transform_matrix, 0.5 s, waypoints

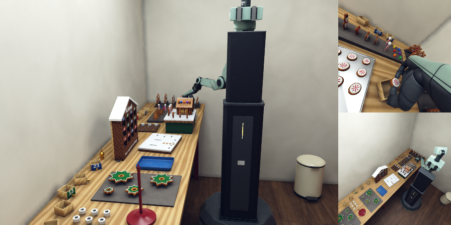R 551 440 922, 0 -1 -100, 39 92 -1, 15, tips 22 32 128, 23 81 131, 8 53 80, -13 50 71. Base. Camera -2060 153 1611, 95 17 -28, 17 -99 -2
matrix: -0.919 0.395 -0.001 0.551 0.395 0.919 -0.008 0.440 -0.002 -0.008 -1.000 0.922; gripper: 0.015; thumb: 0.022 0.032 0.128; index: 0.023 0.081 0.131; middle: 0.008 0.053 0.080; ring: -0.013 0.050 0.071
base: 0.000 0.000 0.000

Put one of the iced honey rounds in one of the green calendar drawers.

matrix: -0.917 0.398 0.000 0.551 0.398 0.917 -0.006 0.441 -0.003 -0.005 -1.000 0.916; gripper: 0.012; thumb: 0.022 0.033 0.127; index: 0.023 0.078 0.130; middle: 0.008 0.053 0.081
base: 0.000 0.000 0.001
